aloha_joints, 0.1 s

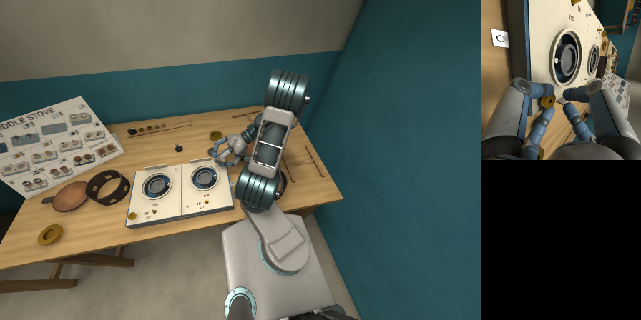R joints -21 54 30 130 -59 43 -51, 462 170 89, -9 80 -59, 66 49 57, 28, tips 0 -28 156, 18 0 153, 0 18 153, -29 0 157. Torso joints 595. Base. Head -11 55. Camera 11 150 707, 56 -11 -82, -18 -98 0
[-0.367, 0.944, 0.524, 2.273, -1.025, 0.751, -0.894, 0.17, 0.000, -0.028, 0.156, 0.018, 0.000, 0.153, 0.000, 0.018, 0.153, -0.029, 0.000, 0.157, 0.595, 0.000, 0.000, 0.000, -0.186, 0.961]

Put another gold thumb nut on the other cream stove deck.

[-0.367, 0.943, 0.521, 2.273, -1.027, 0.753, -0.889, 0.19, 0.000, -0.030, 0.156, 0.020, 0.000, 0.153, 0.000, 0.020, 0.153, -0.031, 0.000, 0.157, 0.595, 0.000, 0.000, 0.000, -0.187, 0.961]
